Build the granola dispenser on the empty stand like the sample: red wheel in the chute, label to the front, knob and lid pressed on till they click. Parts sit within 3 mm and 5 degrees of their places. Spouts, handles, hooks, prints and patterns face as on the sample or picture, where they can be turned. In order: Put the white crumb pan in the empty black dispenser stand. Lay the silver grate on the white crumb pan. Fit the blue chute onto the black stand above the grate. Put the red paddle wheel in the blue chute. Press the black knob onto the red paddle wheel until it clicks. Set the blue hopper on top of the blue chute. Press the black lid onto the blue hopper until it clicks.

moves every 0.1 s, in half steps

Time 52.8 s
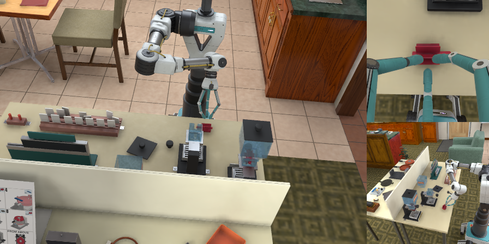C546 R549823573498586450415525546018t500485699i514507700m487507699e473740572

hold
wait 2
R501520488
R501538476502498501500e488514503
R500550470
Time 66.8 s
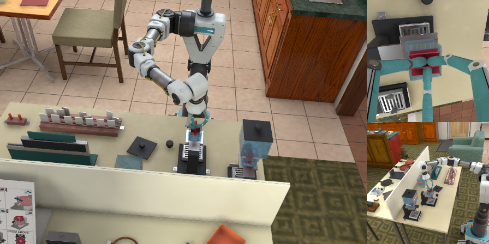C546 R529788523507598519559481579005t500490698i507503697m491504698e465731574

R467480556487458497500t500487502i515511503m487508502
R463502555486454495500t500486501i514508501m487508501
R462522546486454495500t500486500i512507500m488507500
R461534538486452495500m493504499
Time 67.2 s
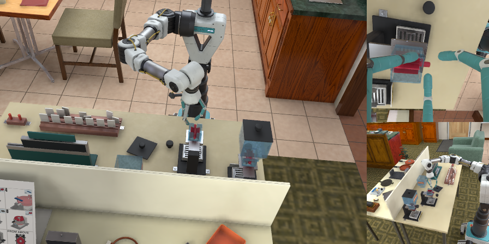C546 R523786531506599512537487592042t500473700i524514700m476514700e452731579

R460544530488452496500
R459552524488452496500
R460558520488452496500
R458562516486452495500
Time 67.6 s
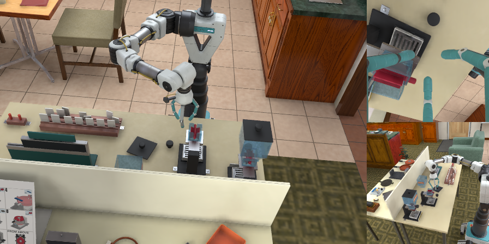C546 R516795535506600506509493599050t500469700i527516700m473516699e442736584

R457564513486452495500
R457566513485454496500
R460568510487454497500
R461570508487454497500
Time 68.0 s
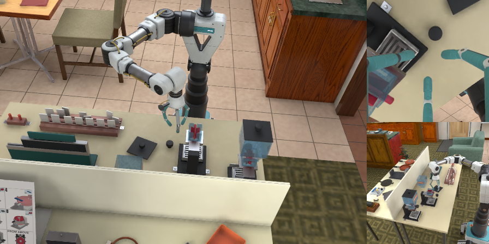C546 R509806536507600500482501598050t500469700i527516700m473516699e433742590

R463574502486452495500e454534540
R464576500486454495500
R471574498486460495500
R480568497490470497500
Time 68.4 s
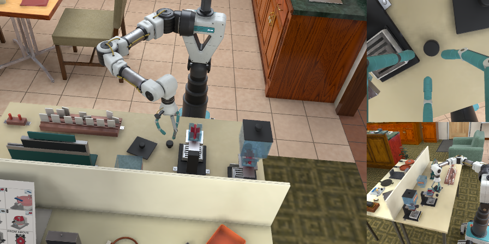C546 R503819536511599495457510590050t500469700i527516700m473516699e426748596

R490548497494480498500
hold
hold
hold
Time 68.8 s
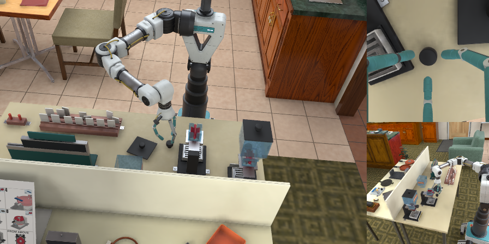C546 R501825535512599493449512585050t500469700i527516700m473516699e424751598

hold
R504518501500502500500
R507536500500504500500
R507550500
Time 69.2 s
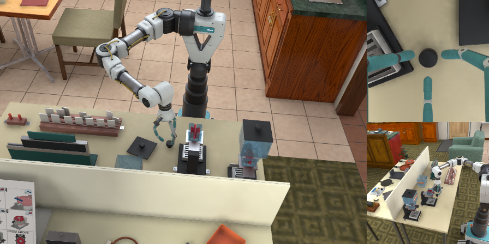C546 R502829535512599493450512586050t500469700i527516700m473516699e425752597

R508546499t500504500i497498500m502499501
R506532499t500506500i495497500m504498501
R504518501t500506500m504498500
R503508502t500506500i495497500m505497500
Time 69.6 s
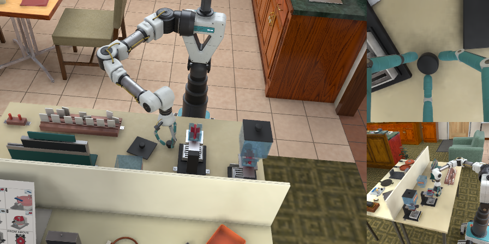C546 R502835535512599493451512586039t500475700i523513700m476514700e426755597

Rt500506500i495497500m505497500
Rt500506500i495497500m505497500
Rt500501500i499499500m505497500
Rt500507498i491494497m509495497
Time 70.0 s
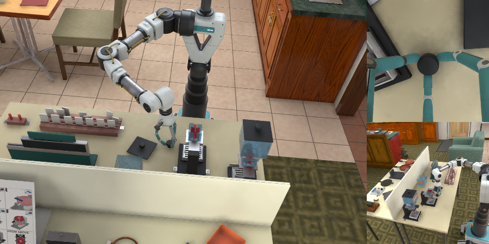C546 R502835535512599493451512586032t500479700i520512700m480511700e426756597

Rt500521492i474485489m525485489
Rt500527489i466481484m532481485
Rt500526490i467481485m531482486
Rt500524491
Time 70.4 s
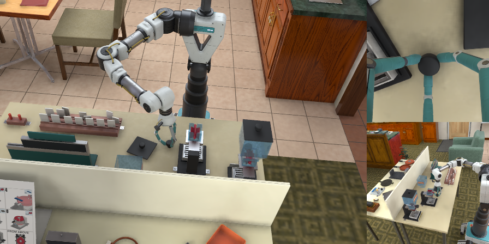C546 R502835535512599493451512586028t500482698i519512699m482511699e426756597

Rt500523492i467479485
R503488502499500502500
R502472507496498505500
R502458514491494508500
R502456527485486516500
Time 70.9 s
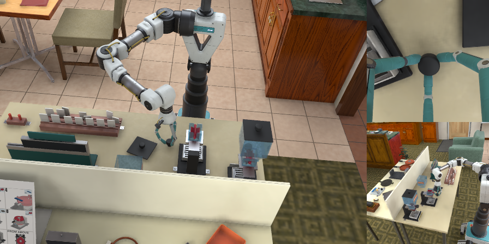C546 R502832535511599491449513585028t500482698i519512699m482511699e425754597

R504460538479480524500
R506466545475476529500
R508470546474474531500
R511472541474474531500
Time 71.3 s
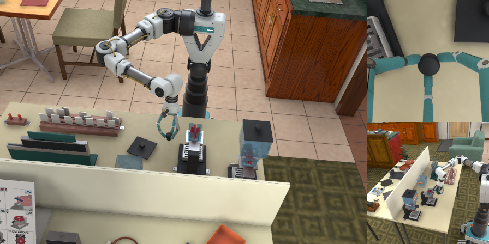C546 R502826541498598479437515576028t500482698i519512699m482511699e425748597

R515472537474474531500
R520474530474474531500
R525474527474474531500
R527474523474474531500
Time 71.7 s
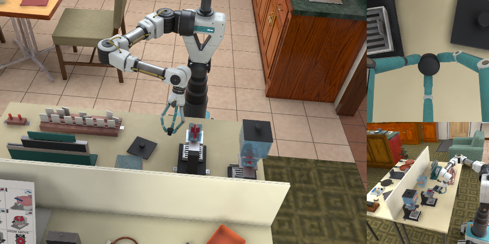C546 R503821545486592463424514563028t500482698i519512699m482511699e428743593

R530474520471474531500e545470464
R532474517471474531500
R535474514471474531500
R536476512474474531500
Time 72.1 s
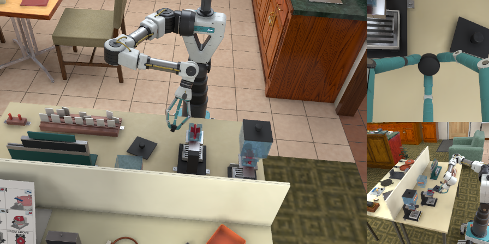C546 R508817547478581445413509549028t500482698i519512699m482511699e438739586

R537476511474474531500
R540476510472474529500e580458461
R538476509472474529500m532482485e595430462
R538476509472474529500e614412466
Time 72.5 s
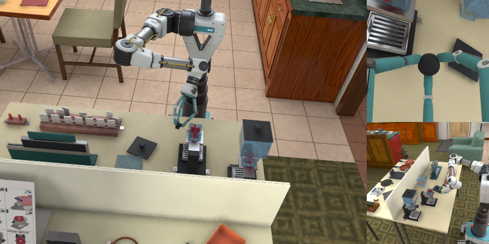C546 R514812547475567430406500534028t500482698i519512699m482511699e451732579

R537478508474476531500e628408472
R535478507474476531500e634412479
R535480507474474531500e647418489
R535480504471474531500e652424498
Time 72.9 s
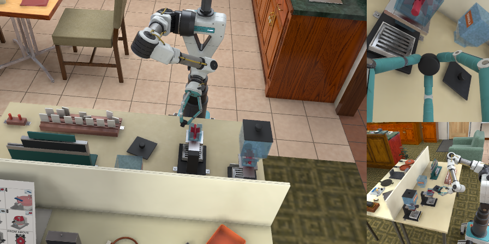C546 R520808547476550417403487521028t500482698i519511699m482511699e474717575

R533480503471474531500e658438508
R533482503471474531500e645464511
R532484502474476531500e624486512
R532486502474476531500e605506510
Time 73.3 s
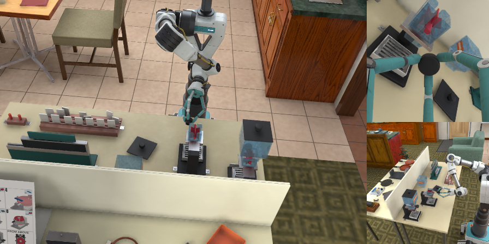C546 R525804547482532407404472509028t500482698i519511699m482511699e499709576

R531488499474476531500e591514509
R530486498472474529500t500522493m531482486e574524506
R528488493475476526500e561524506
R523490493477480523500e558516509
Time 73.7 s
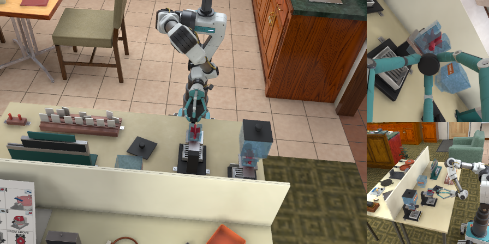C546 R531800546492515401410457501028t500481699i519511699m482511699e513713578

R517494491485486516500e549508512
hold
R506496499496496505500
Ri466481484
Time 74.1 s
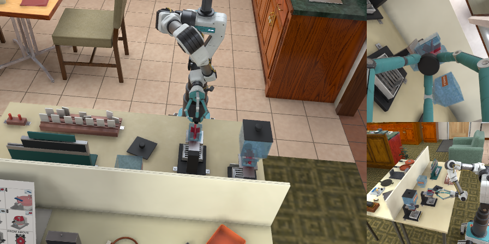C546 R533799544498508400413451498028t500481699i519511699m482511699e520713579

hold
R502498501
hold
R498498496
R493500492
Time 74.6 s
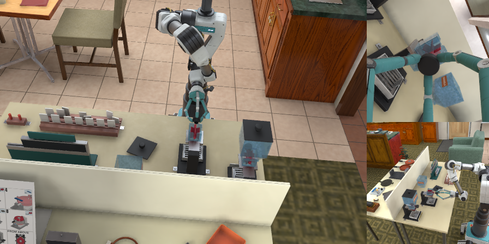C546 R533799544498507400413450498028t500481699i519512699m482511699e520713579

R494500488
R497500485
R501498483
R501498483499500502500
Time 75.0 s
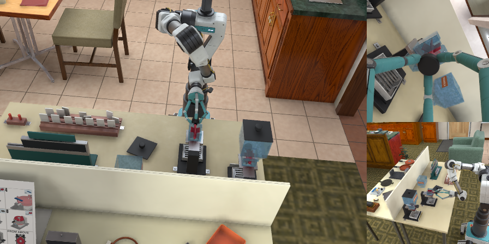C546 R532800541498507400413450498028t500481699i519512699m482511699e519713579

R501498483
R501498483
R502496481e482500497
R501498478t501526491i463478482m536481483e470500492
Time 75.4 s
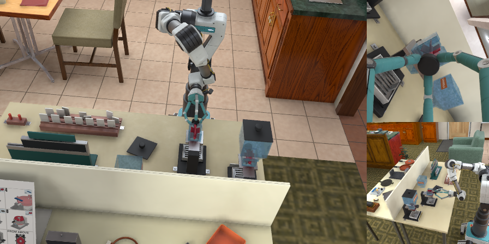C546 R532799539498507400413450499028t500481699i518512699m482511699e518712579

Rt501528490i461476480m539480481e475500493
Rt501522493i467480485m532483486
Rt501524492i464479483m534482484
Rt501524492
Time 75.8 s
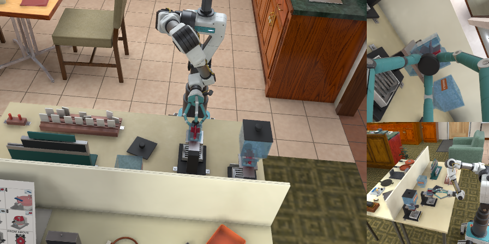C546 R532800537498507400413450498028t500481699i519511699m482511699e515712578

Rt501524492
Rt501527490i460477480m538479481
R502500494t501531488i456475477m541477478
R501504486t501531488
R501506478t501532487i454474475m543476477
R499508472t501532487i455474476
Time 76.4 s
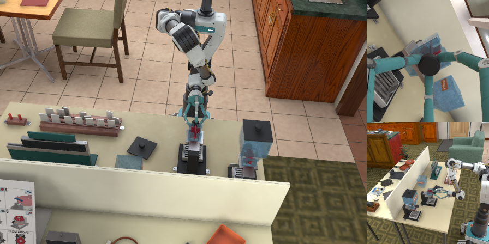C546 R532800536498507400413450498028t500482698i519512699m483512699e514712578

R500508467t500533486i456474477m542474478
R500510464
R499508462
R498508463
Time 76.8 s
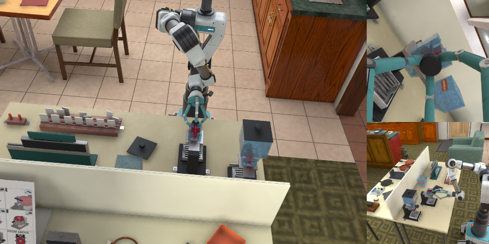C546 R532800536498506400413450499028t500484697i521513699m485513698e514713578

hold
hold
R500504477
R500500490
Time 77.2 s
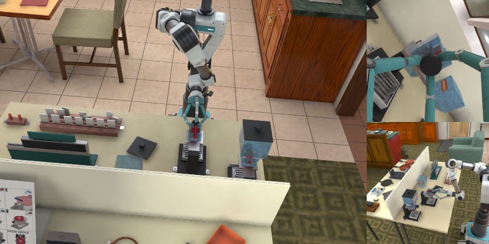C546 R532800536498506400413450499028t500484697i522512699m485514698e514713578

R501500498
R501498506
R501498511
R502498514500500500500
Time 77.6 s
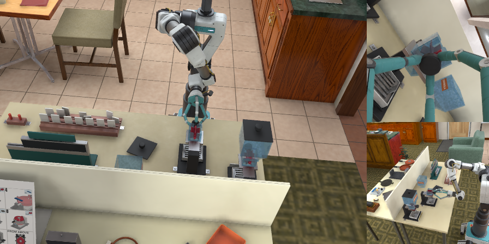C546 R532800536498507400413450499028t500484697i521511699m485513698e515713578

R502498514
Rt500525491i462479484m532477484
Rt500522493i466481487m528479487
Rt500524491i464480485m530478485
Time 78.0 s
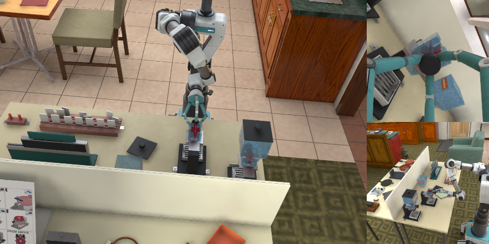C546 R532800538498507400413450499028t500483698i521511699m484513699e515713578

Rt500523492i466482487m528480487
hold
R502498501501500508500t500529488i460478482m535477482
R502498497501500521500t500525490i464481485m531479485e505490504
R502496491503500532500t500529489i460478482m535477482e496492502
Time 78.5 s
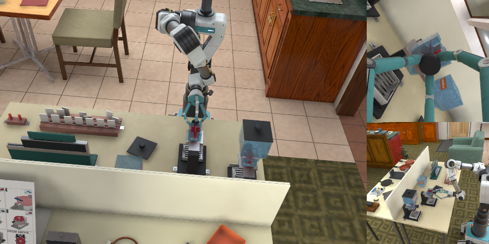C546 R532800538497507400414448499028t500483698i521511699m484513699e516713578

R502496484502500540500t500523492i467482487m529480487e490494500
R501498483503500542500e482496497
R500500490503500542500e491500498
R501500496503500542500t500527490i463479484m533478484e496500499
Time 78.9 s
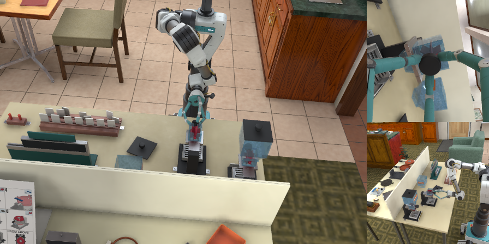C546 R532800536496507400430429498028t500483698i521512699m484513699e514712578

R500500503503500542500t500530488i459476480m537476481e498504499
R501498506502500537500t500515495i478487493m520487493e497508498
R501498506t500499500i500501500m500500501
Ri501501500m499500500
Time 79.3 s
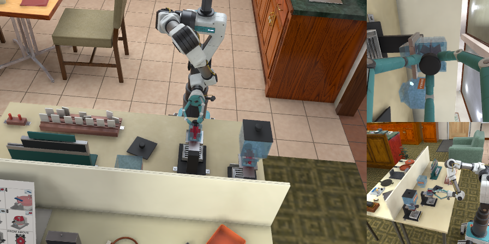C546 R531800537494507400446416497030t500482698i522512700m484513699e514713578

R502498504500500503500t500499500i501501500m499500500
Rt500499500i501501500m499500499
R503498502t500498500i502501500m498501500
Rt500489501i507504500m491503500
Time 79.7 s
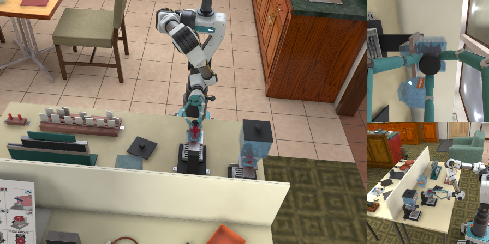C546 R531800537494507400447415497035t500479698i524513700m481514699e514713578

Rt500489501i505503500
Ri502502500m494501500
Rm498500500
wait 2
R503496502t500505500i495497499m504497500
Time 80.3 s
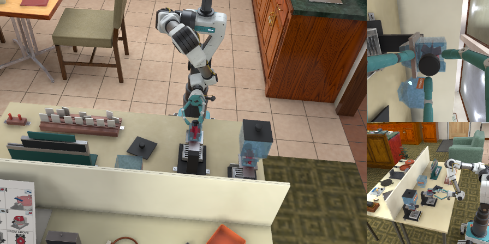C546 R531800537494507400447415497050t500469699i528516700m473516699e514713578

Rt500510500i490494499m509494500
R503494502t500502500i495497499m504497499
Rt500507498i490494497m510494497
Rt500503500i498499500m503498500
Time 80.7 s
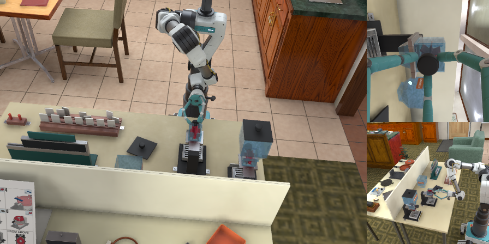C546 R532799537494507400447415497032t500477698i520511698m481511698e514712578

R502498501500500503500t500502500i497499500m503498500
R502498501501500518500t500505499i491495498m509495498
R502498501501500531500t500510496i484491494m516491494e514496505
R503498502500500530500i484491494
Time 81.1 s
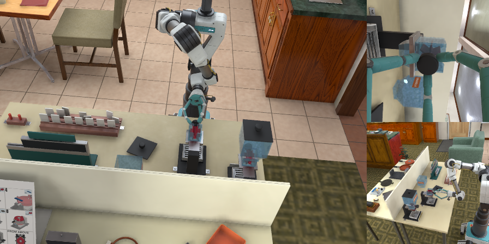C546 R532799537493507400457410496030t500479698i519511698m482510699e516712579

Rt500507498i488493496m512494496
Rt500502500i496498499m504498499
R502498501502500501500t500499501i501500501m499500501
Rt500498500i502501500m498501500
